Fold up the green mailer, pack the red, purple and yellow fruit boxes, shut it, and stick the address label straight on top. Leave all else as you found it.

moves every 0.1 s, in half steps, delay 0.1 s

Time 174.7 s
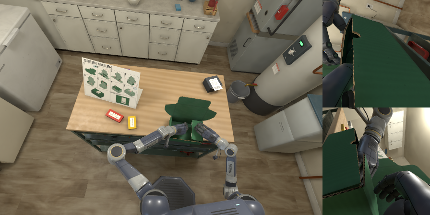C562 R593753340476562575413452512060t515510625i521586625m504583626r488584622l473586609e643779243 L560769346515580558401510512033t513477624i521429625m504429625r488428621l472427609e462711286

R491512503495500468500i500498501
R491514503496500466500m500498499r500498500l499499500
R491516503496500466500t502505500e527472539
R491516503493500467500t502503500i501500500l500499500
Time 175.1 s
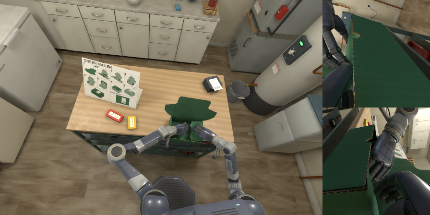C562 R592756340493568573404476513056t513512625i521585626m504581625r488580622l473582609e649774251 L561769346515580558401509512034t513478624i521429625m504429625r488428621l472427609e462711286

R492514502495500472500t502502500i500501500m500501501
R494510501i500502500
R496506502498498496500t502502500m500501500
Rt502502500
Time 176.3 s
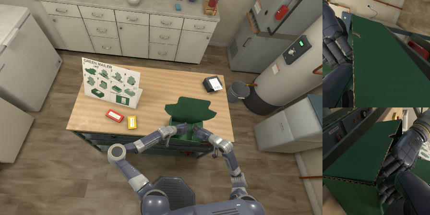C562 R595759340513570570401504515030t513526622i520572624m504571623r488579622l473581609e654767259 L561769346515580558401509512034t513479624i521430625m504429625r488428621l472427609e462712286

R492518504497498491500i500487497m500493499r500491499l500491500 Lt516499500i500498501
R491520506495496489500i500490497
R491524506495496489500
R494526506495498489500 Lt517498500i501497500
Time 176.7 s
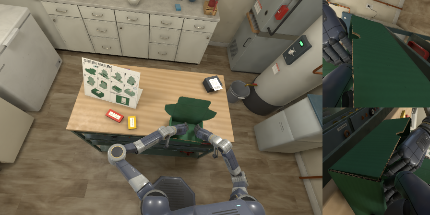C562 R596761340519569570402512515015t511532621i521564623m504561622r488569621l472570610e654766261 L561769346515580558401510513034t513479624i520430625m504429625r488428621l472427609e462712286

R497528508495498489500
R499530509495498489500
R499530509493498493500
hold
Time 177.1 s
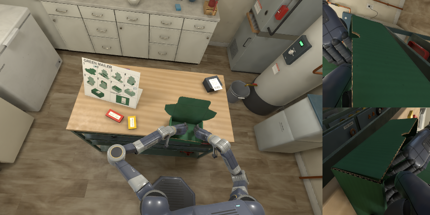C562 R596761340524567570403519514016t511532622i520565623m504561622r488568621l472570610e655765263 L560769346516580558401510513033t513477624i521428625m504429625r488428621l472427609e462712286

hold
Li501499501
hold
Li501500501
hold
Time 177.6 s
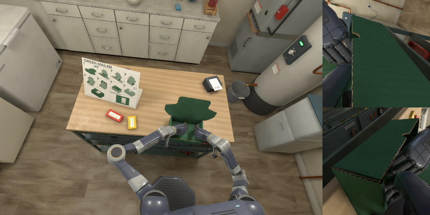C562 R596761340524568570403520514016t511532622i519565623m504561622r488568621l472570610e655764263 L560769346516580558401510513034t513477624i521429626m504429625r488428621l472427609e462713286

hold
hold
Li502499500
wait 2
Li501499500
hold
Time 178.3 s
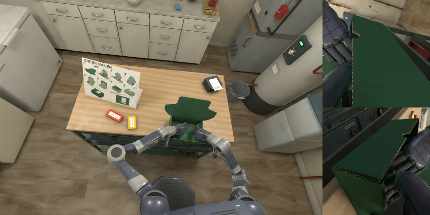C562 R596761340524568570403520514016t511532622i519565623m504562622r488568621l472570610e655764263 L560769346516580558401511512034t513477624i521429626m504429625r488428621l472427609e461713286

hold
R502530508496498509500 Lt518500501i501499500
R504528508498498521500
R506526506498500525500t507531487i501487497m500495499r500498500l500499500
R504524508498500525500t508530488m500494499r500495500l500495500 Lt518500500
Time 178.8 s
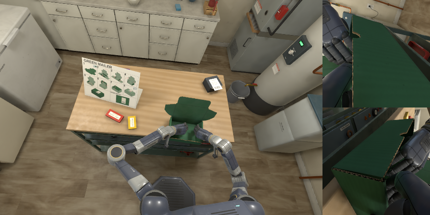C562 R597761340518568571402511513016t511533621i520565623m504562622r488568621l472570610e654767259 L560769346516580558401510512033t513477625i522428625m504429625r488428621l472427609e462712286

R503522509499500523500
R502522508498500521500
R502520508498498521500 Li500500499
R501520510499498519500 Lt518500499i500500499
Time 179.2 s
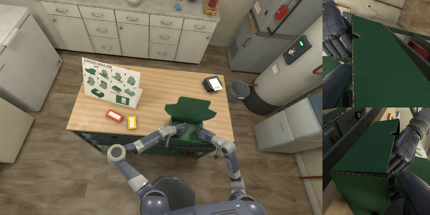C562 R597761340505569572401493514014t509536621i521566624m504564624r488564621l472565610e652772251 L560769346515580558401510512034t513477625i522428625m504429625r488428621l472427609e462712286

R499518509498500511500 Li500501500
R498518511i499485495r500496499
Lt518500500
Li500500501
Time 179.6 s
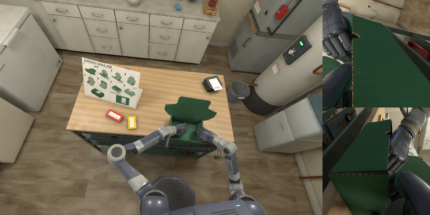C562 R597761340499569572402485513013t508538620i521566624m504565625r488564621l472565610e650774248 L561769346516580558401510513034t513478624i521429625m504429625r488428621l472427609e462712286

hold
Li500499501
Rt508519493i500488497m500493498r500497499
R496518509497500491500t503507498i500496499m500498499r500499500 Lt518498500
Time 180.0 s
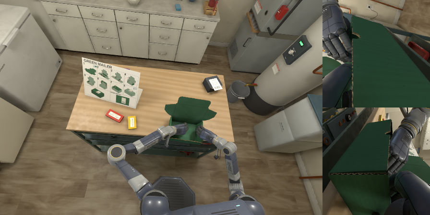C562 R597761340499569572402485513013t508538620i520566624m504565625r488563621l472565610e650774248 L561769346516580558401510513034t512478624i521430625m504429625r488428621l472427609e462713286

R493520510493500481500t500501500i500499500m500499500
R492520512494500477500i500499500 Lt519498499
R495518511494500477500t501503499 Li500499500
R497510505494500477500
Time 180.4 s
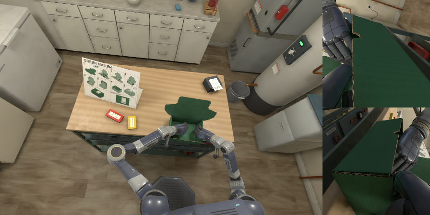C562 R597763341509570571401499514019t506533622i520568624m504565625r488562621l472565610e652772252 L560769346516580558401510513034t513477624i521429626m504429625r488428621l472427609e461713286

R495510504495500475500t509499502i501501500m500501500r500501500
R495512504495500475500t509504501i501498500m501500500
R498510503496500478500t507511499i501495500m500499500 Li501500500
R499506502497500486500t501515496i500493499m500497499
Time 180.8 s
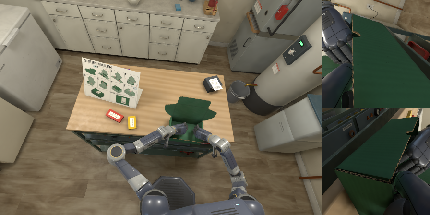C562 R596764341522569569402517514023t513530624i520569625m504565625r488563621l472565610e654767260 L560769347516580558401510513033t513477623i521428626m504429625r488428621l472427609e461712286

Rt499513496i500494499 Lt518500501
Rt498510497i501495499m500498500 Li501501500
Rt498508498i501496499m500499500
R502506501498500499500t498510497i501494499 Lt519500500
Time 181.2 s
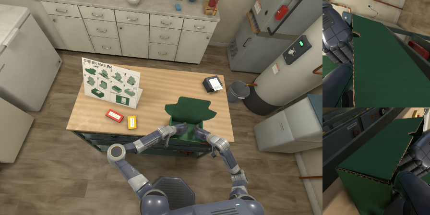C562 R596764341524568569403520513022t513531624i520570625m504565625r488563621l472565610e654765262 L560769346515580558401510512033t513477624i521428625m504429625r488428621l472427609e462712286

Rt499521492i500488497m501495498
Rt501533485i500482495m501492497 Li500501500
Rt501534484i500481494m501491496
Rr500499500 Lt518501500
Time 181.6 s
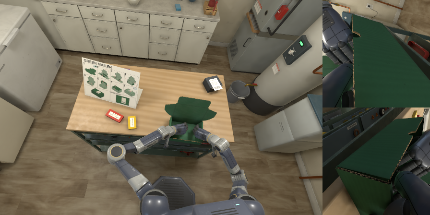C562 R596764341524569569403520513020t512532623i520569625m504565625r488563621l472565610e654765262 L560769346515580558401510512033t513477624i521428625m504429625r488428621l472427609e462712286

Rt500533485i500481495m501490497 Li500502500
hold
R497506501t499532485
hold
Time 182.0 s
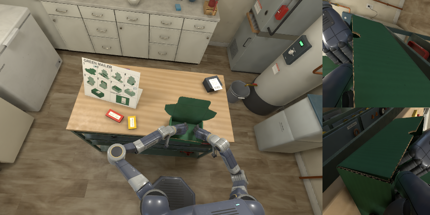C562 R597764341524569569403520514016t512534623i520567625m505563625r488562621l472565610e654765262 L561769346515580558401510513034t513478624i521429625m504429625r488428621l472427609e462712286

hold
hold
Rt499530485i500487495m500494497
Li501500500
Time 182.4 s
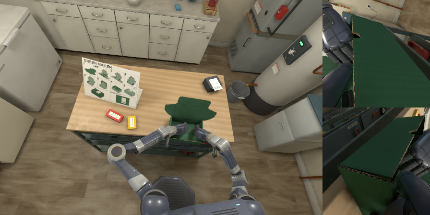C562 R597764341525568569403521514012t511535622i520564624m505561624r488562621l472565610e654765262 L561769346515580558401510513034t513478624i521429625m504429625r488428621l472427609e462712286

Lt519499500
Rt498529486i500488497
hold
hold
hold
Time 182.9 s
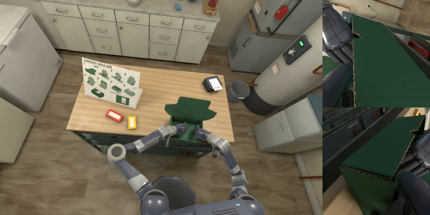C562 R598764341525569568403521514010t510537622i520563624m505561623r488562621l472565610e654765262 L561769346515580558401510512034t513478624i521429625m504429625r488428621l472427609e462712286

R493504500499498512500e503506485
R494502501502498523500t497528486m500496499 Lt518498500
R497500501504496527500
R497500501504496527500 Li500499500
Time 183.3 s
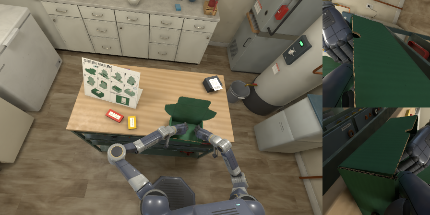C562 R598764341517570569402510514010t509537622i520563624m504561624r488562621l472565610e654767259 L561769346515580558401510512034t513478624i521429625m504429625r488428621l472427609e462711286

R496498502503498524500t499526487i500488496m501494498
R496496502503498524500m501493497
R494496501504498522500
R494494501504498519500t500528487i500486495m500489496r500495498l500496500
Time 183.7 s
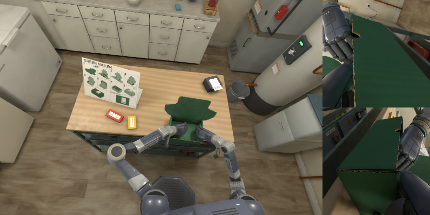C562 R598765341504571571401492514008t507539621i521561624m505562625r488563621l472565610e652772251 L560769347515580558401509512033t513477624i521428625m504429625r488428621l472427609e462711286

R493494500501498513500 Lt518499500
R493494500i500489496l501497499
Rt502529486i500494498m500493498l501495499 Li500501500
hold
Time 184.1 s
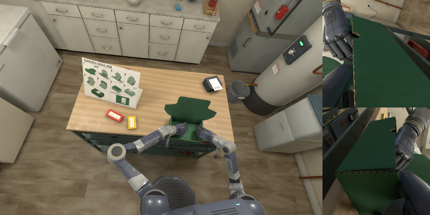C562 R598765341500571571402486514003t506540621i521557623m505559624r487562621l472564610e650774248 L560769347515580558401509512034t513477624i521428625m504429625r488428621l472427609e462711286

Rr501496499l501496499
R493494500503500502500i499493497m500492496
hold
Rr500495498
